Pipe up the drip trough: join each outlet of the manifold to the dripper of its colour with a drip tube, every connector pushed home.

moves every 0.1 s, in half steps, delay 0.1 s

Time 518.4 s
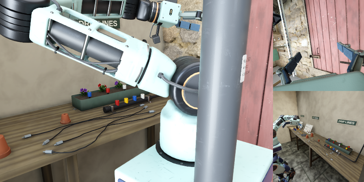C515 R562495451596522515482513597138e448488367

hold
B500499500
B501496500
B502492500
B503488500
B505485500
B506481500
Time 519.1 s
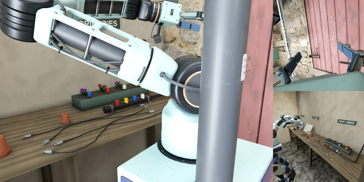C515 R563495454596522515482513597138e449488369

B506478500
B507475500
B508472500
B508470500
B509467500
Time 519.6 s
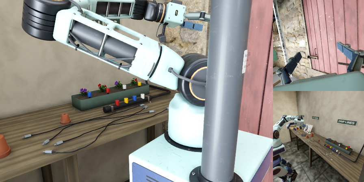C515 R569495466596522515482513597138e455488381

B510465500
B510464500
B510463499
B510463499
B511463500
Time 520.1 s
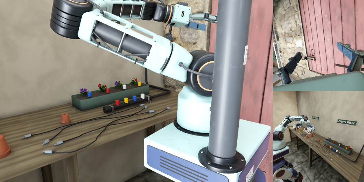C515 R578495484596522515482513597138e464488400

B511462500
B510463500
B510463500
B510464500
B509467500
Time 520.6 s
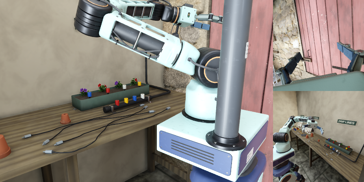C515 R587495503596522515482513597138e473488419

B509468500
B509471500
B508473500
B506476500
B505480500
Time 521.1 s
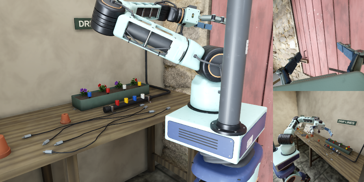C515 R595495519596522515482513597138e480488435

B505483500
B504486500
B503490500
B502494500
hold
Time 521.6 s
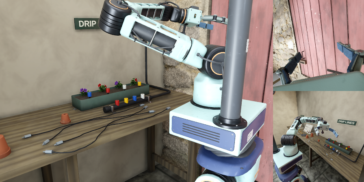C515 R599495527596522515482513597138e484488443

hold
hold
R500502500
R500512500e500512500
R500524500e500526500
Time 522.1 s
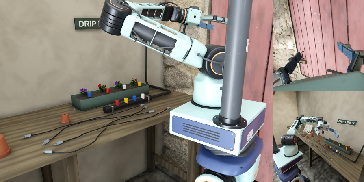C515 R599495528596522515482513597138e485488444

R500536500e500536500
R500544500e500540500
R500550500e498544501
R500546500e498542501
R500542500e500540500
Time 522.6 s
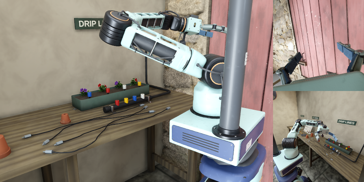C515 R599506528596522515482513597138e484498444

R500538500e500538500
R500536500e500536500
R500534500e502534499
R500538500e502538499
R500540500e500542500
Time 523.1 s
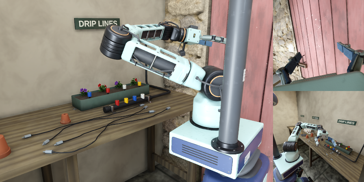C515 R599517528596522515482513597138e484509444

R500540500e500540500
R500540500e500540500
R500540500e500540500
R500538500e500538500
R500538500e500536500
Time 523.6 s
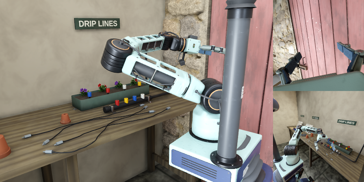C515 R599528528596522515482513597138e484520444

R500532500e502534499
R500522500e503530500
hold
hold
hold
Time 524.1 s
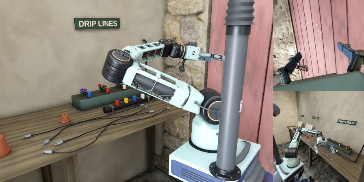C515 R599535528596522515482513597138e485528444

hold
hold
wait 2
R498498501501498502500
R496496501504498505500
R494494502505496506500e511478482
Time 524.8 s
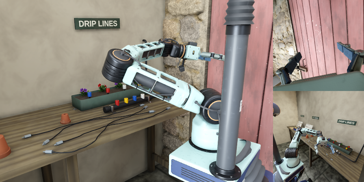C515 R599535528596522516481512597138e485527443

R492492503503494508500
R494492502504494509500e519464476
R492492503506494511500e524458472
R492492503507494512500e529456471
R494490505505494514500e533454471
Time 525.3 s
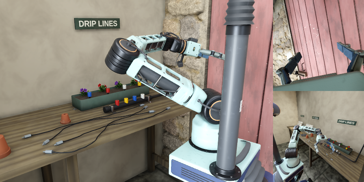C515 R597532529593530522475506597138e490519437

R496492505506492515500e541450467
R498494504506492518500e547446465
R499496506504492519500e553442468
R500500510504492519500e561442472
R503506510503492520500e567442476
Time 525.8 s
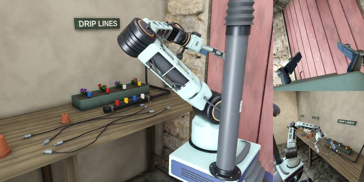C515 R596530530585544531467496594138e502504428

R506510511501492522500e575440480
R508516514499492523500e582440486
R509524518498492524500e588444494
R508532521495494524500e591448505
R509540523494494522500e595452514
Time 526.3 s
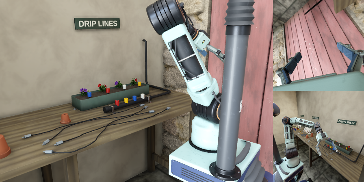C515 R598535534570561536462489592138e523488424

R508548524492494523500e597458523
R505558526489494523500e595464534
R501566532487494520500e595470547
R492572536484492519500e593476558
R479574538485490516500e582484564
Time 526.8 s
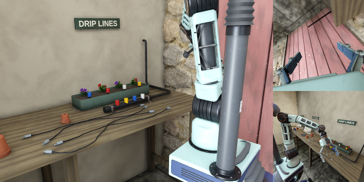C515 R599550542554578533459490591138e550477433

R464570542488488511500e566492566
R451558544492486506500
R439546545495486504500
R429536545497486502500
R424532542498484501500e506506548
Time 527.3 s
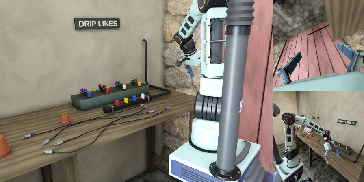C515 R586567554544584530450496586138e566475451

R420530540502484499500e492506543
R413530537502482499500e487508542
R414532532502484499500e484510542
R417530526503484498500e479510538
R415530523502484496500e472510536
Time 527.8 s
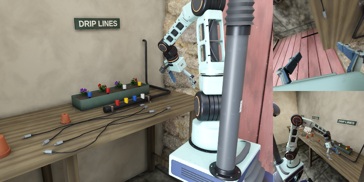C515 R564575563541584536438496578138e565477464

R416530518502484496500e468512534
R416530515502484496500e464514529
R418526511504486495500e461514524
R422526508504486495500e458514521
R426524505504486495500e460512517
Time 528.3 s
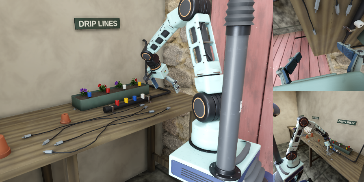C515 R541583567539581544427498569138e555481473

R428524501504486495500e460512513
R432522498505488496500e460512507
R436518498505488496500e461512504
R442516496505488496500e464512502
R444516494505488496500e466512501
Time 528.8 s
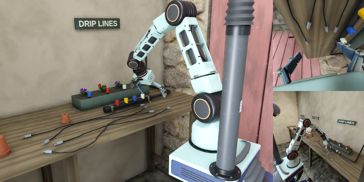C515 R522589567537577551420499559138e544485477

R451514494505490496500e467510499
R458510494505492496500e473508497
R462510493503492498500e476508498
R469508495503494498500e479508495
R475506496502494499500e483506498
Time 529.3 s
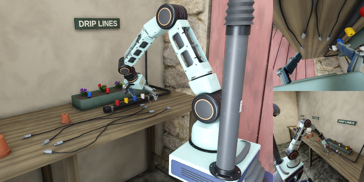C515 R510592566535574557415500552138e535487477

R482506496502496499500
R488504497
R494502499500498500500
hold
hold
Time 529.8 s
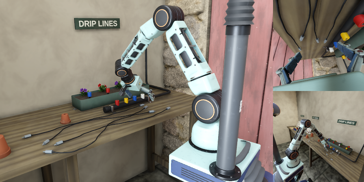C515 R506593565534573559413500550138e532489476

hold
R500502497500500500460
R500506497500500500460
R499508498500500500460
R499508498500500500460
R500508497500500500460
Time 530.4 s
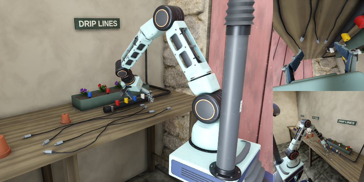C515 R506594565534573559413500550116e532489476

R500510497500500500460
R499510498500500500460
R498508497500500500460
R499508496500500500473
R500506497
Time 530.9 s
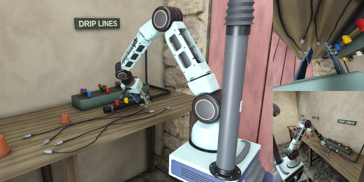C515 R506596564534573559413500550044e531489477

hold
R500502500
hold
R500500500
hold
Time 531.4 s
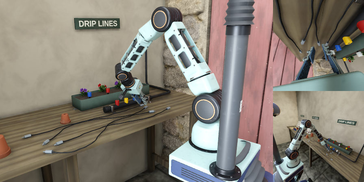C515 R506597564534573559413500550032e530490477

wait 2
R502506506
R507514512500502500500
R511524522
R512528526
R511526524
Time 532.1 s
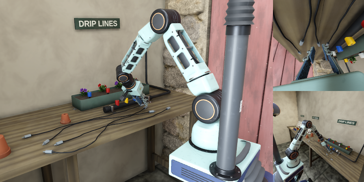C515 R507601567535573559414500551032e529491479

R510522517
R510518513
R506514511
R505508506
R501502502
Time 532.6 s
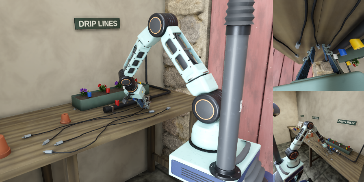C515 R510606571535573559414500551032e527495483

hold
R500500500500502500468
R500500500
hold
hold
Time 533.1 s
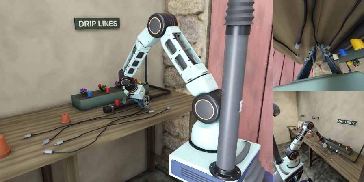C515 R510606571535573558414500552015e527495483

hold
hold
hold
hold
R499486498
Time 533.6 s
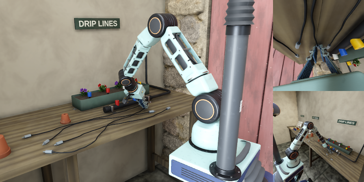C515 R510606571535573558414500552013e527495483

R495470496501500502500
R490448493507504510500
R484430492513510520500
R476420491515516531500
R469420495519520539500
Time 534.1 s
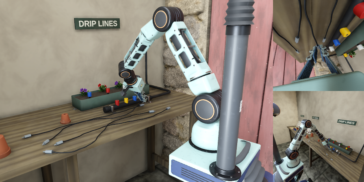C515 R507593570530573562418487555013e532489478

R463424497519522543500
R462432499517522542500
R457442499515520544500
R456448501512520546500
R453456500509520546500
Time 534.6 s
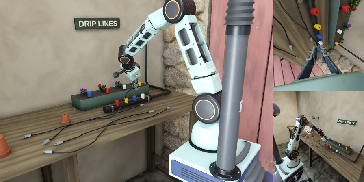C515 R496574569513572568444448565013e540482467

R450460500507520547500
R446468500503520548500
R444472502501518549500
R444480504500518547500
R442484503497518547500
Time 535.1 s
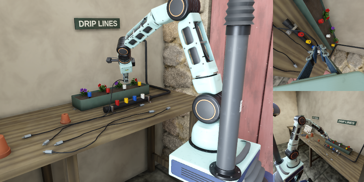C515 R482565569494571570486430570013e543480464

R441490501492518546500
R441494501490518547500
R440496502490518547500
R437498502486518545500
R435504503483518545500
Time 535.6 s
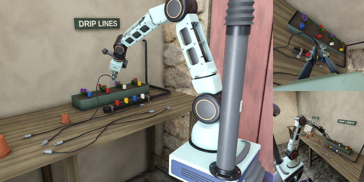C515 R465562569475570567529439574013e541481465

R434506504481518544500
R432508503479518543500
R430510507477518542500
R425520513475516541500
R425526520474516539500
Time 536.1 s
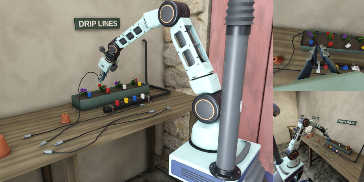C515 R446564571458569559561474575013e536485473

R433532527477514532500
R443534530482510523500
R459530528490504513500
R475518521
R490508510
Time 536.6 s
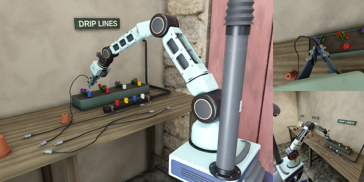C515 R431573578448568551571501571013e529496487

hold
hold
hold
hold
R502508499
R500516497
